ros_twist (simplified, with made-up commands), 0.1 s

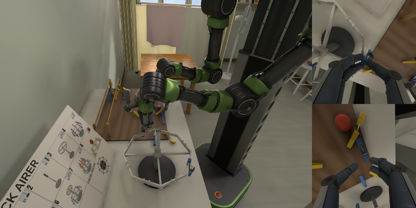R 384 -255 81, -3 31 -95, -61 75 26, 28, tips 0 -23 146, 12 22 147, -12 22 147. L 575 -141 158, 1 0 -100, -22 -97 0, 4, tips 0 12 145, 12 -10 146, -12 -7 146. Base. Camera 899 302 662, -53 -61 -58, -77 64 3

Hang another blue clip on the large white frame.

right_twist: {linear: {x: -0.013, y: 0.054, z: -0.020}, angular: {x: -0.68, y: -0.12, z: 0.69}}
right_gripper: {position: 0.027}
right_thumb: {thumb_x: 0.000, thumb_y: 0.000, thumb_z: 0.000}
right_index: {index_x: 0.000, index_y: 0.000, index_z: 0.000}
right_middle: {middle_x: 0.000, middle_y: 0.000, middle_z: 0.000}
left_twist: {linear: {x: 0.000, y: 0.000, z: 0.000}, angular: {x: 0.00, y: 0.00, z: 0.00}}
left_gripper: {position: 0.000}
left_thumb: {thumb_x: 0.000, thumb_y: 0.000, thumb_z: 0.000}
left_index: {index_x: 0.000, index_y: 0.000, index_z: 0.000}
left_middle: {middle_x: 0.000, middle_y: 0.000, middle_z: 0.000}
cmd_vel: {linear: {x: 0.000, y: 0.000}, angular: {z: 0.00}}
